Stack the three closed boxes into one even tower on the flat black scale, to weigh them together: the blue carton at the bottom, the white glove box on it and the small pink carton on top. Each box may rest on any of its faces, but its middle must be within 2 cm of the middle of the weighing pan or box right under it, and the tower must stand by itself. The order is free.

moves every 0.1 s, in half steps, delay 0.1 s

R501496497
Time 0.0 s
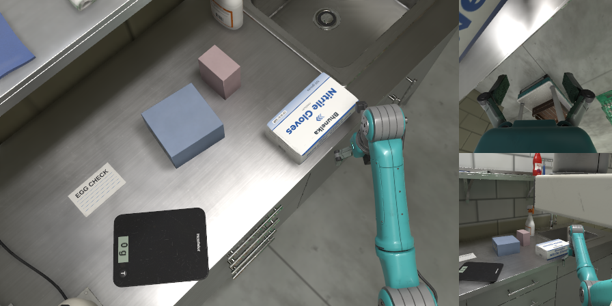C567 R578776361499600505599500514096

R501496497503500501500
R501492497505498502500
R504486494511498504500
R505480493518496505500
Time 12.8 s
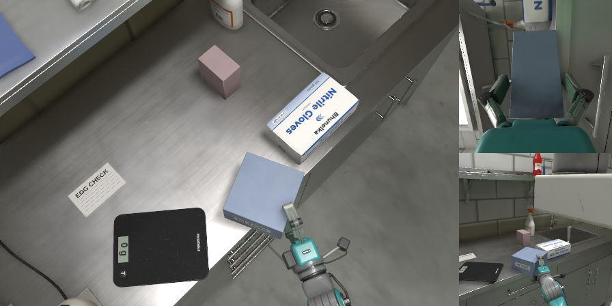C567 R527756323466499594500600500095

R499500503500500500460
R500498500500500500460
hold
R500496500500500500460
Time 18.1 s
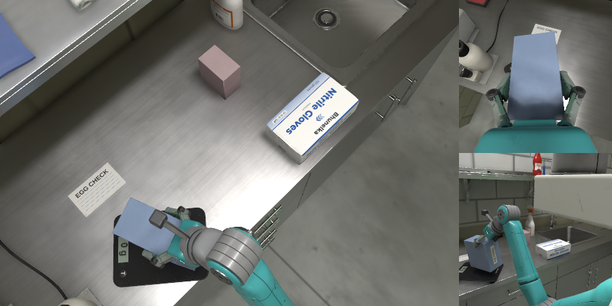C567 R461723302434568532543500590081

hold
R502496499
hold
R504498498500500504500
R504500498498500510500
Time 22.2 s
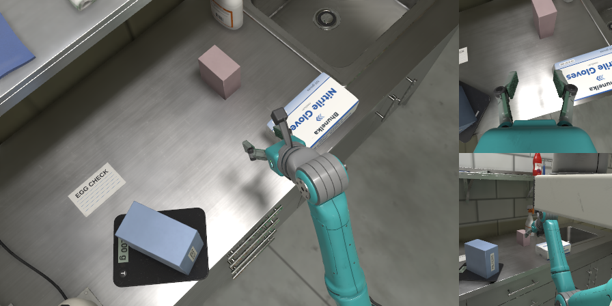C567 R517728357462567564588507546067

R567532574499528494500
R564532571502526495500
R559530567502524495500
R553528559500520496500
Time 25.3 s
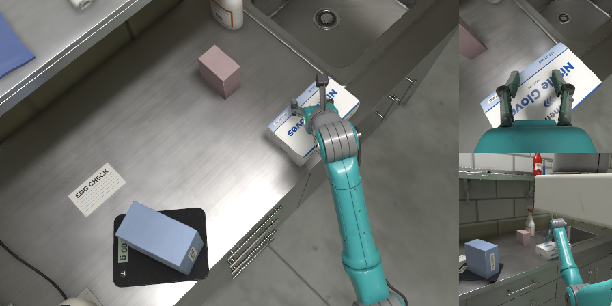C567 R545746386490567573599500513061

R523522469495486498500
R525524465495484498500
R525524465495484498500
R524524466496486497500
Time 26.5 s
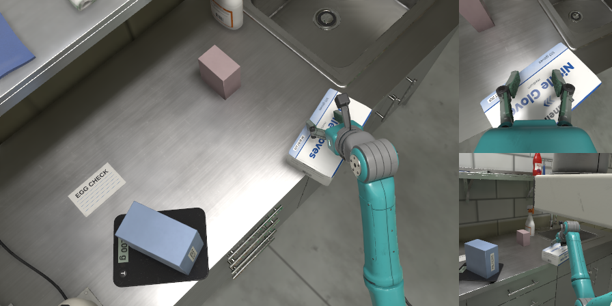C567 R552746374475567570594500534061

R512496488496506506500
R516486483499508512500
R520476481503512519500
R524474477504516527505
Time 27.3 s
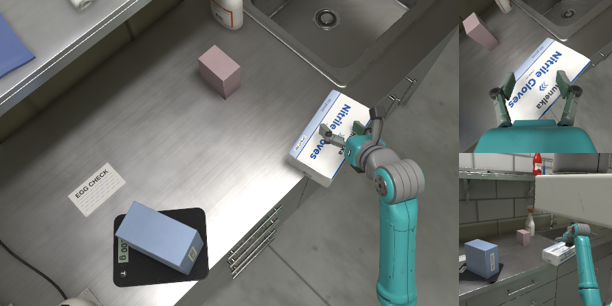C567 R561740366469556577594528517076

R522496476507516532500
R520500477508518534503
R516506479506518535500
R513510480505516533503
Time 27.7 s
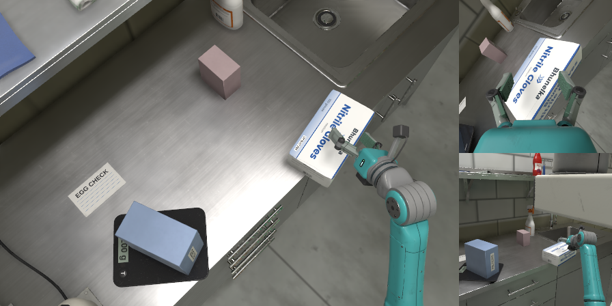C567 R565740361467544584586551507082

R512512483505514533500
R510516484506514535503
R508518485508516534500
R506518486508516534503
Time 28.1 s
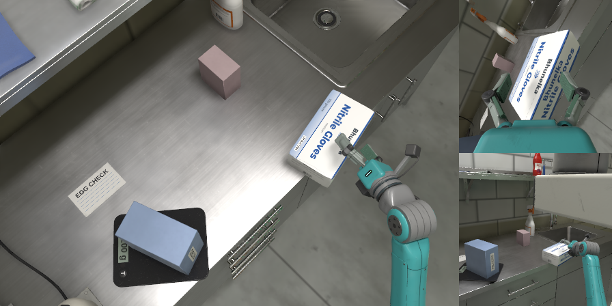C567 R567744358467532589570571500088

R505518487506514535500
R505520487506514535503
R506522486506516535500
R506522486508514534500
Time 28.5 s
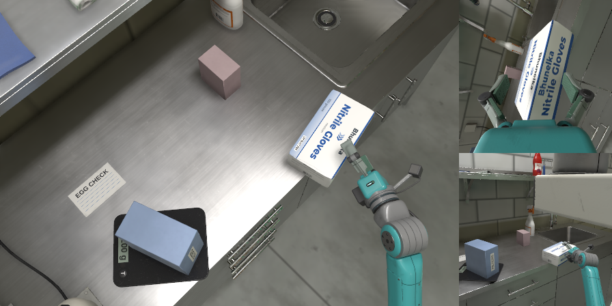C567 R569749355471520594549587497095

R505522488508514534500
R505522488506514535500
R505522488506514535500
R505522488507512532500
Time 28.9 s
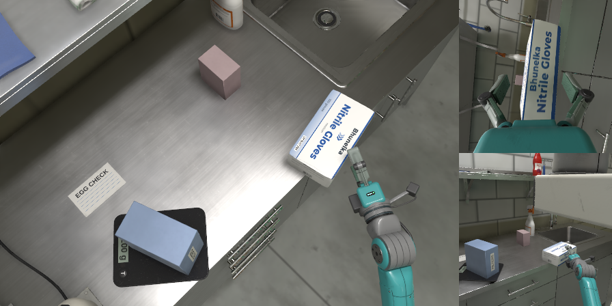C567 R570754353477509597524597497095

R504520489505508529500
R505514491505506524500
R504510494504506518500
R503506496503504512500
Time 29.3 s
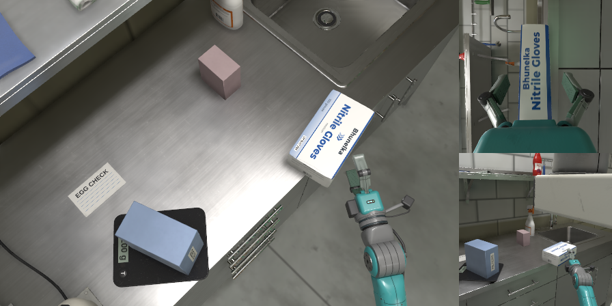C567 R570758351482501598503600500095

hold
hold
hold
R499496503498502501500
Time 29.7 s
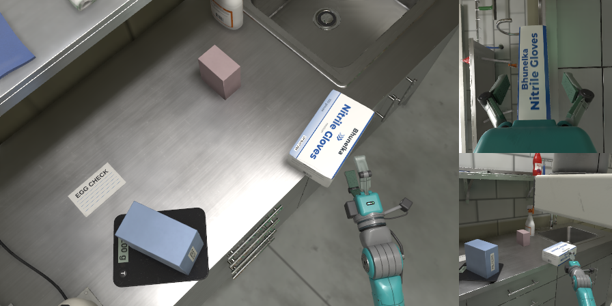C567 R571759351484499599500600501095

R495494507
R488492517499504498500
R485492523499504498492
R482492527
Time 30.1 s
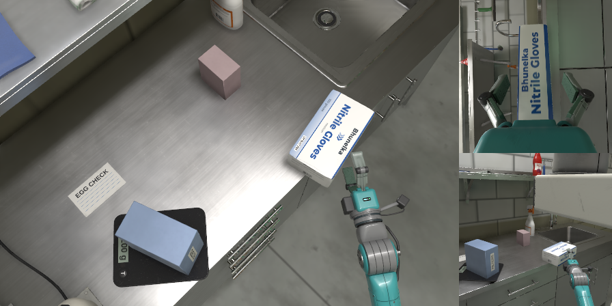C567 R569758354486500599500600500095

R484494526
R489496519
R494498510500500500460
R497498504500500500460
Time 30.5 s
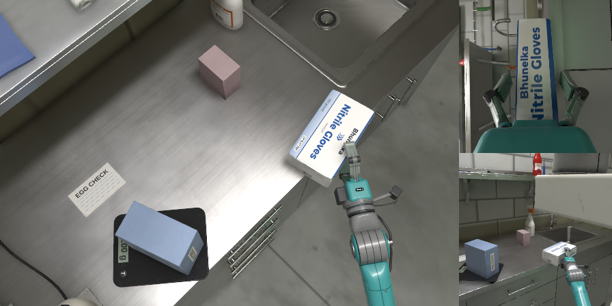C567 R566758359486500599500600500085

R498496501500500500460
R500498500500500500460
R502496499500500500490
R502496499500500500490
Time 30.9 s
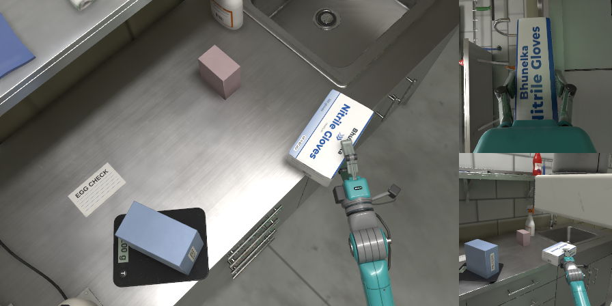C567 R565758359486500599500600500064

R502496499500500500490
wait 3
R501496497
hold
hold
R501490497
R498480496
R490466494501498497500
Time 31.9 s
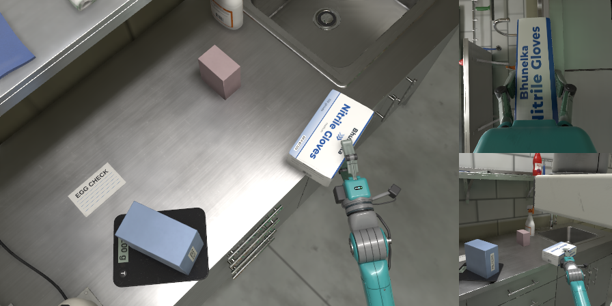C567 R565758359486501599501600499064

R482454491503494492500
R472440485505490488500
R463430478506486484500
R453426472505482478500
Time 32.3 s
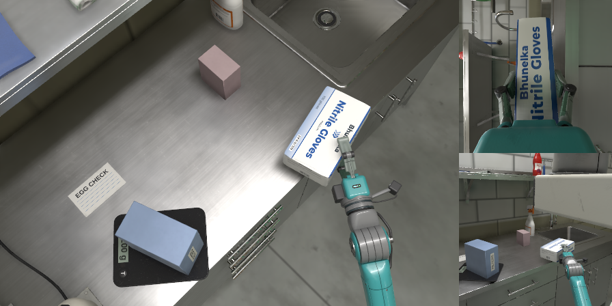C567 R561749357482501598507600500064

R445428469506480475500
R440432469506478472500
R440436469508476471500
R443438470508476471500
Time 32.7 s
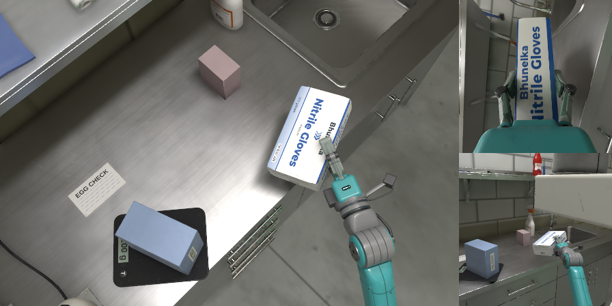C567 R549735351468504595526596505064

R443442470506478472500
R444444472506478472500
R444444472508476471500
R444444472508476471500
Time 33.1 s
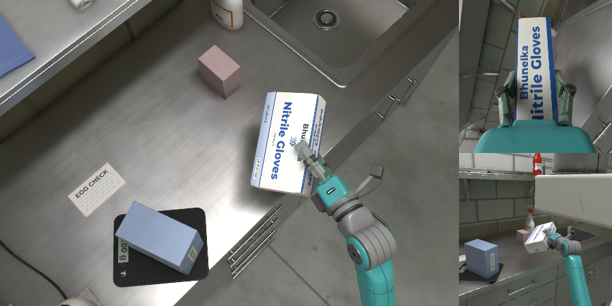C567 R536723345453509588546588515064

R444446472509478473500
R441448471507476474500
R440448469507476474500
R442448468509476473500
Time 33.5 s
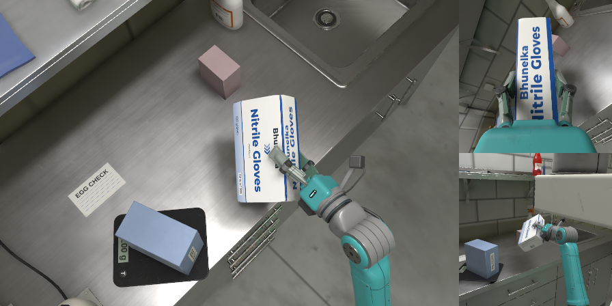C567 R524712339441516579560575529064

R440448469509476473500
R440450469509476473500
R439452467509476473500
R439454465510476475500
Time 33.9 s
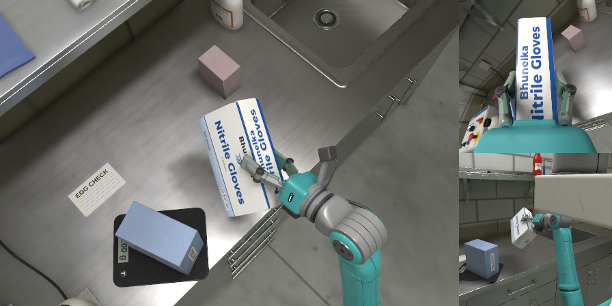C567 R510702333432526569568558545064

R439456465510476475500
R439458465509476473500
R438458464509476473500
R437462462510476475500
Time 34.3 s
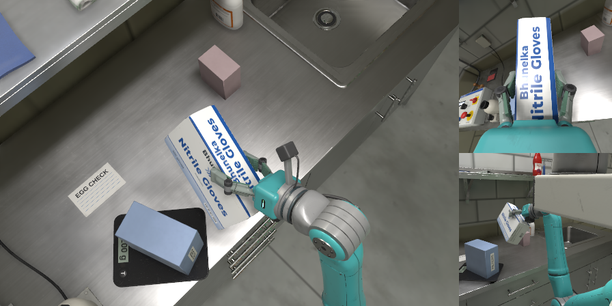C567 R496693326427537558569540561064

R438466459510476475500
R437474457509476473500
R437480457509476473500
R439486457508478476500
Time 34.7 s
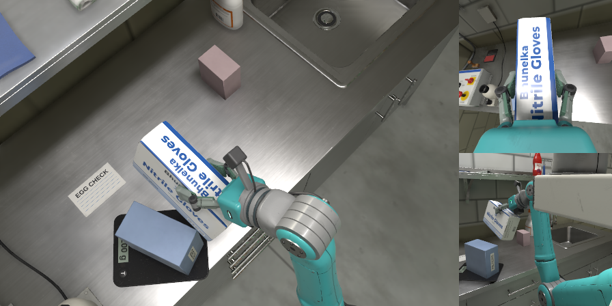C567 R482687317427549547562521575064

R443492457506480477500
R448500458504480480500
R455504462502482481500
R464504468504486485500
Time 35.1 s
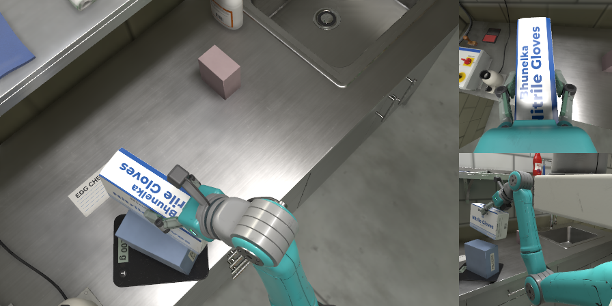C567 R469686308430561538552507585064

R472504476504490489500
R483502484501492493500
R492498488500496496500
hold
